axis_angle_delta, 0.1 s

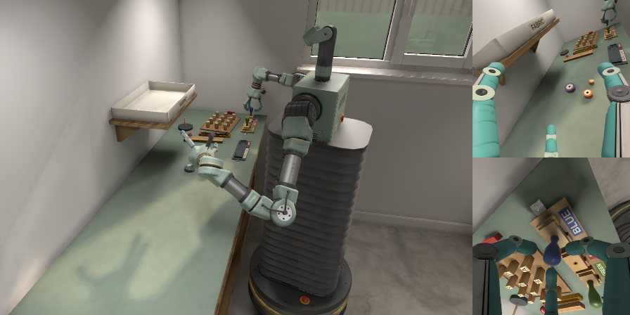R 555 -545 68, 16 10 -98, -63 78 -3, 45, tips 0 -31 133, 26 15 132, -26 15 133. L 408 358 240, 68 -71 -18, -71 -70 4, 142, tips 0 82 147, 71 -41 147, -71 -41 147. Base. Camera -248 1394 875, 37 -79 -48, -90 -43 2

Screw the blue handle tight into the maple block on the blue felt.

right position: -0.1 -0.1 0.0; rotation: -0.33 0.28 0.90 11.1; gripper: 4.5; thumb: 0.0 0.0 0.0; index: 0.0 0.0 0.1; middle: 0.1 -0.1 0.0
left position: 0.0 0.0 0.0; rotation: -0.94 -0.32 -0.06 0.1
base: 0.0 0.0 0.0
